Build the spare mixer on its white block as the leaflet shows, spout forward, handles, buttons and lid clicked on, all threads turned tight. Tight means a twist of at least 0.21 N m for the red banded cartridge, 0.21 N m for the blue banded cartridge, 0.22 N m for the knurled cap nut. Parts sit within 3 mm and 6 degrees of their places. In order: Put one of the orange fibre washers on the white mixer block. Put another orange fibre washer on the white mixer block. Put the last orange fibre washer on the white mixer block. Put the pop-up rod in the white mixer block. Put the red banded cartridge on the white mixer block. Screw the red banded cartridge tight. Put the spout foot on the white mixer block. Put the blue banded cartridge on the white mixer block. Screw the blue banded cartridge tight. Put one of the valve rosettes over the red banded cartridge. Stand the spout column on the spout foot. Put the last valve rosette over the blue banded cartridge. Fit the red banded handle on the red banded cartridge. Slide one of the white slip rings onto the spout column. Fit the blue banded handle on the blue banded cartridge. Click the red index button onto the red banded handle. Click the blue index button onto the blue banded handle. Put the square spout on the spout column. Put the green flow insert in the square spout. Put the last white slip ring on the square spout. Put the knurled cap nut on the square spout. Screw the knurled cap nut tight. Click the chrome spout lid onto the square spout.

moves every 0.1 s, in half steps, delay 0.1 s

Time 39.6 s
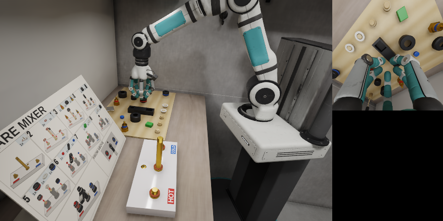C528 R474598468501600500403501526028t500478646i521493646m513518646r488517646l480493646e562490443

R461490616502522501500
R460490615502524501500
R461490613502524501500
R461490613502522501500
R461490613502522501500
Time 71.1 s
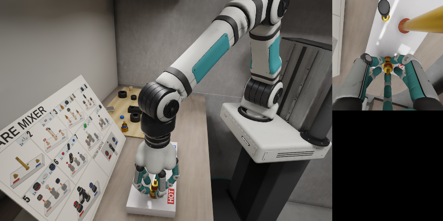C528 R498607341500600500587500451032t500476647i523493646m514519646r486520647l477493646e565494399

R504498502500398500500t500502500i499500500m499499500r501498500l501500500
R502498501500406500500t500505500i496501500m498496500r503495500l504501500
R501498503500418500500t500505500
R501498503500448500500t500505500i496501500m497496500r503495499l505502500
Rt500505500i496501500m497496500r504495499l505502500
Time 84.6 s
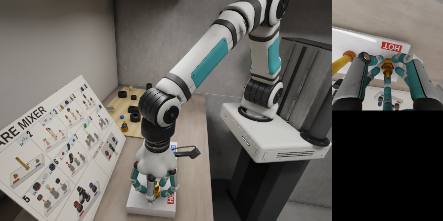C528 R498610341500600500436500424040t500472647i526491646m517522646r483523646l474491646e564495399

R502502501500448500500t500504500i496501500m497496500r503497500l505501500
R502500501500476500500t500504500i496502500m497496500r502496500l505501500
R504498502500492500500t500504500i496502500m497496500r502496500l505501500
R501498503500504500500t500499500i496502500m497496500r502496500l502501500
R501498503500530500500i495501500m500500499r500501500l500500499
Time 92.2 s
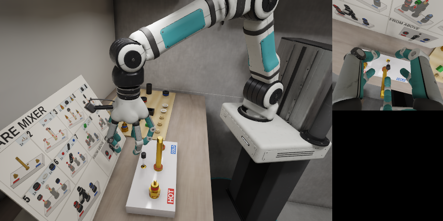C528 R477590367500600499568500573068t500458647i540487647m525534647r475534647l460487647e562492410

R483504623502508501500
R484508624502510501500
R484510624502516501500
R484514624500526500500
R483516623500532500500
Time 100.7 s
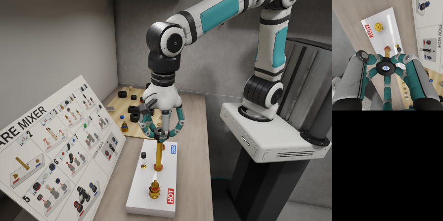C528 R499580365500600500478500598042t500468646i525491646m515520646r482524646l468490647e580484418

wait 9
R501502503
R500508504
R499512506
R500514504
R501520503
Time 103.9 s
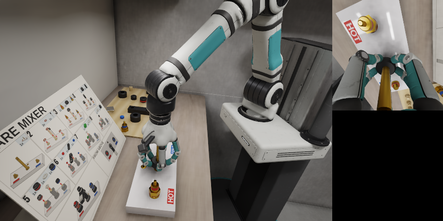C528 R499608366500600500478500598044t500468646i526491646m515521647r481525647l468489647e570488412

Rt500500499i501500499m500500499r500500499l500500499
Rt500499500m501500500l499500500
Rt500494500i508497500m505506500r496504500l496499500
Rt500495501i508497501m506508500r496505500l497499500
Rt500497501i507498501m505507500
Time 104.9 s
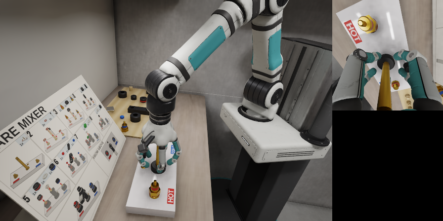C528 R499608366500600500478500598059t500462647i535489647m522530647r478530646l464488646e570488412

R502442501t500510500i490503500m494492500r506493500l509503500
R504424502t500506500i495502500m497496500r506492500l510503500
R502412501t500506500i495502500m497496500r503496500l505502500
R500414504500498500500t500501500i499500500m499499500r500499500l501500500
R494426515500486500500t500505498i493502498m495494498r503496498l505502498
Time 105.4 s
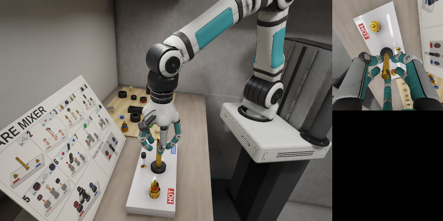C528 R499589366499600500478500598038t500473647i526492647m516522647r484522646l474492647e577485416

R485444531501470498500t500501500i498500500m499499500r501499500l502500500
R474466552501448498500t500503499i496501499m498497499r502497499l504501499
R463486571500428500500t500507497i491503496m495493496r505493496l509503496
R457504582502418501500t500499501i501500501m501501501r500500501l500500501
R456518583502416501500
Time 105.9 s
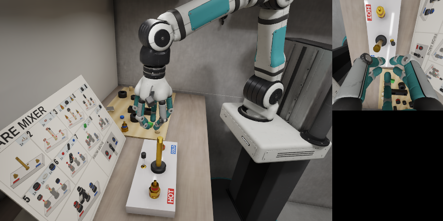C528 R492579378500600500438500578025t500479644i518494644m512516644r488517644l481494644e579484420

R457528582500416500500t500496502
R458532580500416500500
R457532579502416501500i501500500l499500500
R456532581502416501500
R457532586502418501500
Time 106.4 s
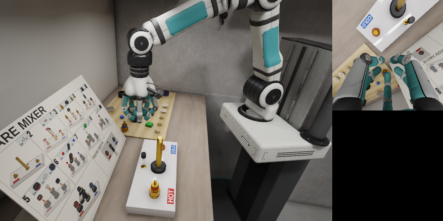C528 R480588399500600500401500511034t500475647i523492647m515521647r486520647l477492647e572486423

R457534586499418502500
R458534577499414502500
R457532565502410501500
R460532551502408501500
R463532539502412501500
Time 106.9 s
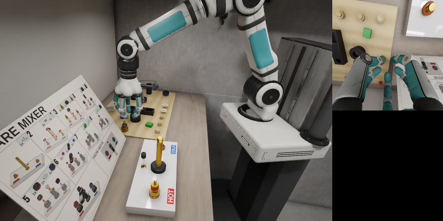C528 R467597419500600500423500436034t500475647i524492647m515521647r486520647l476492647e560490427

R473530524501434503500
R486526513501460503500
R494516506502482501500
R501508503500494500500
R502502501
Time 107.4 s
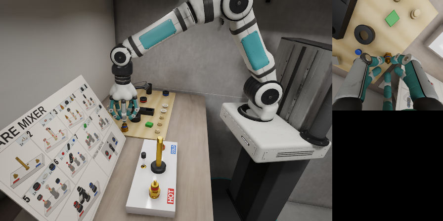C528 R462604424500600500457500410034t500475647i524492647m515521647r486520647l476492647e553495429

hold
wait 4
R503508499
R503518499t500502500i498501500m499498500r501499500l502501500
R503530499t500503499i496501498m497496498r502497498l504501498
R500536500t500507497i491503496m494492496r506492496l509503496
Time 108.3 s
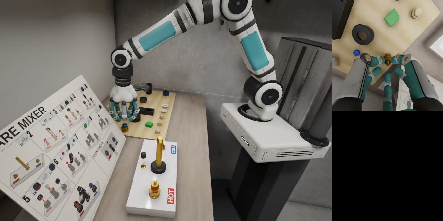C528 R462606424500600500457500410033t500476647i523493647m515520647r486520647l477493647e552495428

R502536501t500502500i498501500m498498500r501498500l502501500
R502528501t500503501i498500501m499498501r501499501l501500501
R502516501i499500502m499499502r500500502l501500502
Rt500504501i497501501m498497501r502498501l503501501
Rt500505500i496501500m497496500r502497500l504501500
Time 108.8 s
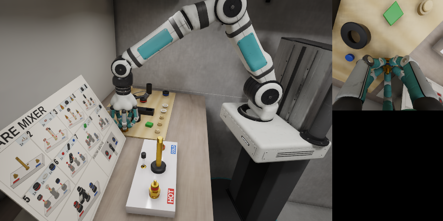C528 R462615424500600500457500410023t500481646i518494646m511515646r488516646l481494646e548498428

Rt500501500i495502500m497496500r503496500l502501500
Rt500503498i497501498m498497498r502497498l503501498
Rt500508495i491503494m494491493r506492494l510503494
R504496502t500511494i487504492m492488491r508489492l514504492
R504484502t500510495i488504493
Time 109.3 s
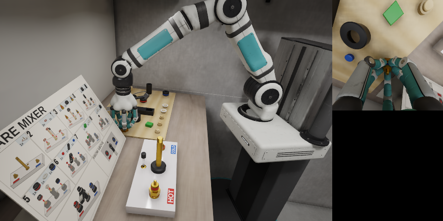C528 R462615424500600500457500410018t500483647i516495646m510513647r490514646l483495646e548498428

R508470502500498500500r507490494
R530456499500486500500m492489493
R557450492500466500500t500510495i487504493r508489493l513504493
R567456473500438500500t500512494i485505492m490487491r509488492l515505492
R565470456500412500500t500513493i484505490m489485489r510486490l517505490
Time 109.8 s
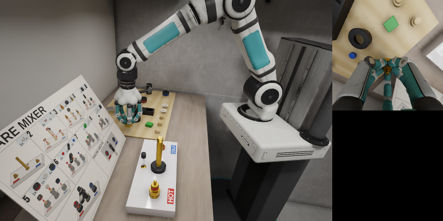C528 R468607423500600500469500405017t500484646i515495646m509513646r490513646l484495646e556492428

R558480445500398500500i483505490
R555482441501396498500
R555482441501394498500
R559482443500394500500
R559484443498394499500
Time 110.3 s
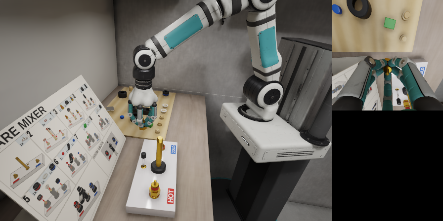C528 R484601408500600501556501417016t500484646i515495646m509513646r490513646l484495646e570486425

R557486442498396499500
R553492445500404500500
R548500451500414500500
R534508466499438497500
R521514482499464497500
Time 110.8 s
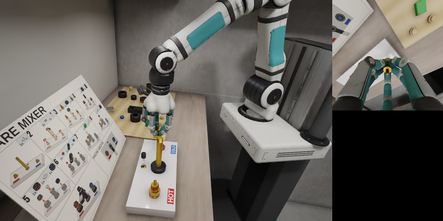C528 R499599393499600501600501495016t500484646i515495646m509513646r490513646l484495646e581483423

R511512492498482499500
R504506497
hold
R501498503
hold
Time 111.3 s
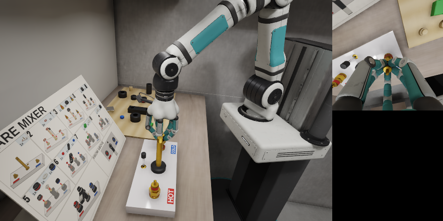C528 R501602390500600500599500512016t500484646i515495646m509513646r490513646l484495646e580483423

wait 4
R503498504
hold
R501498503
hold
R501498503
hold
hold
hold
Rm490484490
hold
hold
R503504504
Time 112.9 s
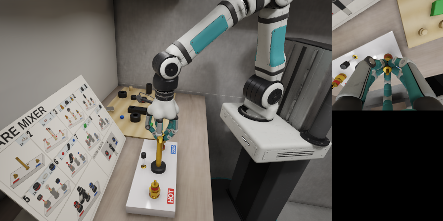C528 R501602390500600500599500512016t500484646i515495646m509513646r490513646l484495646e580483423

R502510505
R502512505
R503512504
R504514502
R502512501
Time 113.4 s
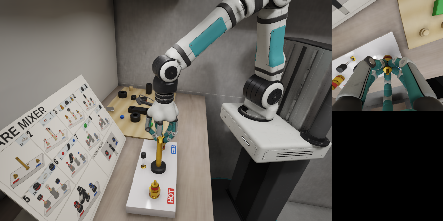C528 R501604391500600500599500512016t500484646i515495646m509513646r490513646l484495646e579484422

R501506503
hold
hold
R501500503500534500500t500518489i476507484m486479483r515480484l524507484
R501500503500570500500t500520487i474508481m484476480r516478481l527508481
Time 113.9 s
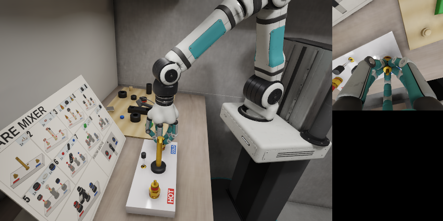C528 R502606391500600500600500509016t500484646i515495646m509513646r490513646l484495646e578484422

R501500503500592500500i473508480r516477481
R501500503500600500500t500520487
R501500503499606502500l527507481
R501500503499606502500
R501500503500606500500
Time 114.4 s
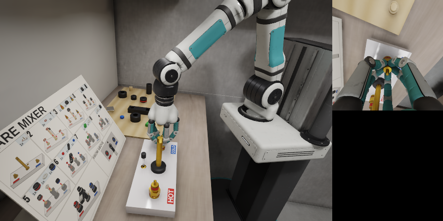C528 R502606391500600500569500428016t500484646i514495646m509512646r491513646l485496646e578484422

R499500502500606500500
R501500503500608500500
R500500504500608500500
R500500504500606500500i474509481m482477480l527506482
R500500504500606500500
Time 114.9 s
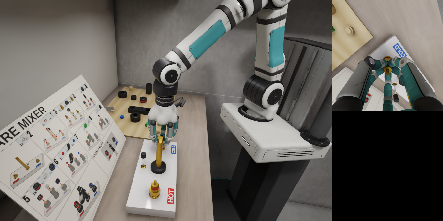C528 R502606390500600500477500403016t500484646i515495646m510512646r491513646l485496646e578484422

R500500504500606500500
R500500504500606500500
R500500504500606500500
R500500504500608500500
R500500504500608500500r514477481
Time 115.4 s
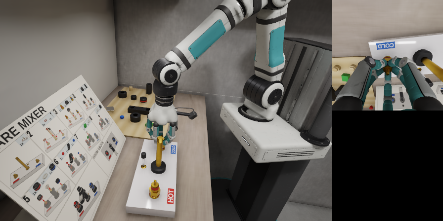C528 R502606390500600500406500466015t500484646i515495646m510512646r491513645l485495646e578484422

R500500504502606501500
R502500505502606501500
R503500504500606500500
R502500505499606502500
R502500505500606500500
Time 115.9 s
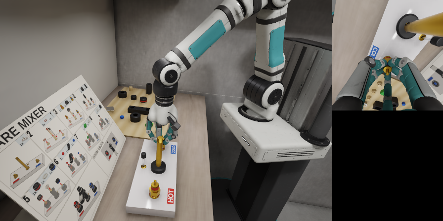C528 R502606390500600500420500560015t500484646i515495646m509512646r491513645l485495646e578484422

R503500504500608500500
R503500504500608500500
R503500504500606500500
R503500504500606500500
R501500503500606500500r514478482l527505481
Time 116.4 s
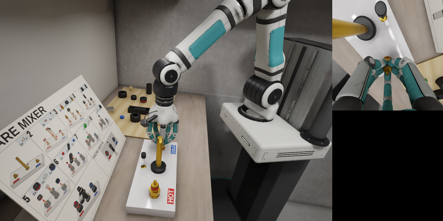C528 R502607391500600500508500600015t500484646i515495646m509512646r491513645l485495646e578484422

R501500503500604500500
R501500503500596500500
R501500503500582500500
R501500503500550500500
hold
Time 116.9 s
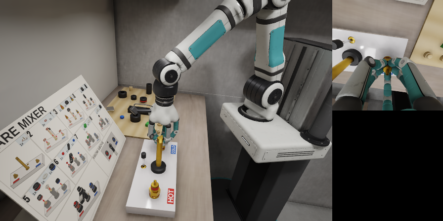C528 R502607391500600500580500560015t500484646i515495646m509512646r491513645l485495646e578484422

hold
R501500503500500500500
hold
Rt500516491i479507486m486482485r511483487l521504487
R501500503500498500500t500505497i493503496m495494496r504494496l508502496
R501500503500496500500t500499500i501500500m500501500r500501500l500499500
R501500503500494500500
R501500503500492500500m501500500r500500499l500500499
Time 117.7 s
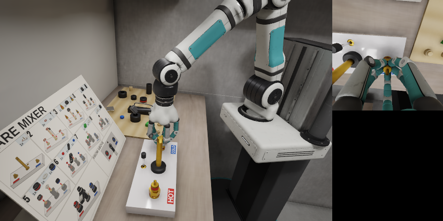C528 R502606391500600500581500558018t500483646i516495646m509513646r490514646l483494646e578484422

R502500501500490500500t500500499i500500499m501500499r500500499l500500499
R502500501500486500500t500497499i502499499m502502499r499502499l498500499
R501500503500460500500t500494500i506498500m504505500r497505500l495499500
R501498503500432500500i507497500m504505500l494499500
R501496503500412500500i504499501r498503501l496499501
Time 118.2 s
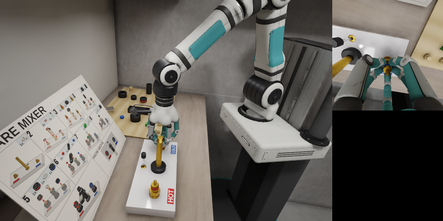C528 R502607391500600500570500572024t500479646i518494645m512516646r488516645l481494646e578484422

R502498501500402500500m501501500r499501501l499499501
R502498501500396500500
R501498503500394500500
R503498504500396500500
R503498504500396500500
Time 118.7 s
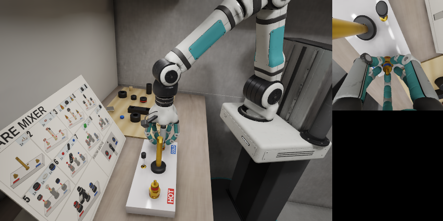C528 R501607391500600501486499599032t500476646i523493646m514519646r486519646l477492647e578484422

R501498503498396499500
R501498503498396499500
R501500503500396500500
R502498501500394500500
R502498501500394500500
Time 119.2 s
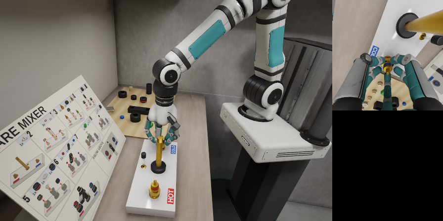C528 R501607391500600500410500545032t500476646i523493646m514519646r486519646l478492647e578484422

R501498503500396500500
R501498503500396500500
R501498503500396500500
R502498501500396500500
R504498502500396500500
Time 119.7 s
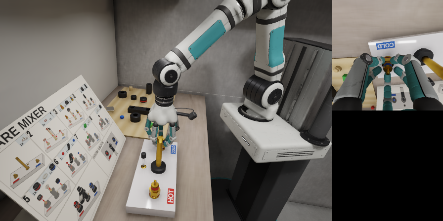C528 R501607391500600500413500450032t500476646i523493646m514519646r486519646l478492647e578484422

R503498504500394500500
R501498503500394500500
R501500503500396500500
R502500501500396500500
R502498501500396500500
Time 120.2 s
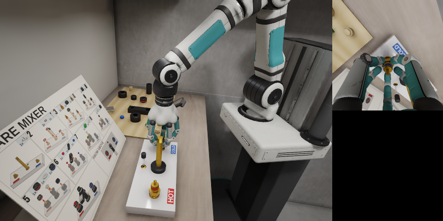C528 R502607391500600500493500400032t500476646i523493646m514519646r486519646l478492647e578484422

R501498503500396500500
R501498503500396500500
R501498503500396500500
R502498501499394502500
R504498502499396502500t500501500i499500500r501499500l502501500
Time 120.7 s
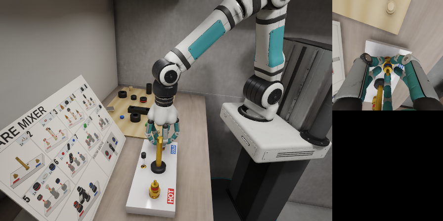C528 R501607391500600500579500438032t500476646i523493646m514519646r486519646l478492647e578484422

R503498504500406500500t500505500i496501500m498497501r503496500l505502500
R501498503500420500500
R501498503500448500500t500505500i496501500m497496500r503496500l505502500
R501498503500482500500t500505500i495502500m496495500r503496500l505502500
R501498503500528500500t500505500m496495500r503496500l506502500
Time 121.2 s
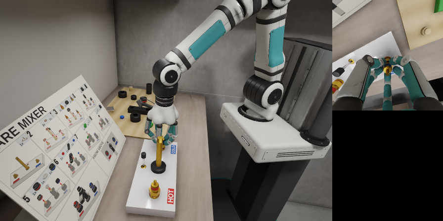C528 R502607391500600500599500511023t500481646i519494647m512516647r489516647l482494647e578484422

R503498504500566500500t500503500i495502500m496496500r500500499l501500499
R503500504500590500500t500501499i499500499m498498498r501497498l504501498
R501500503500602500500t500509495i488504493m491489492r508488493l515504492
R502500501499606502500t500517490i479507486m485481485r514479486l526508484
R502500501499606502500t500521486i473509480m481475478r518473478l532510477
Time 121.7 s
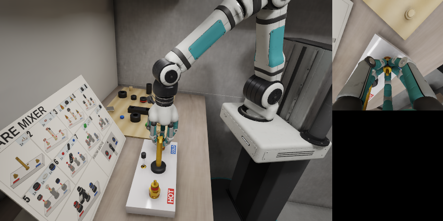C528 R502607391500600500588500453019t500484647i515495646m511513647r490515647l483495648e578484422

R501500503500606500500m480476478r517474479
R501500503500608500500
R501500503500608500500
R501500503500606500500
R501498503501606498500
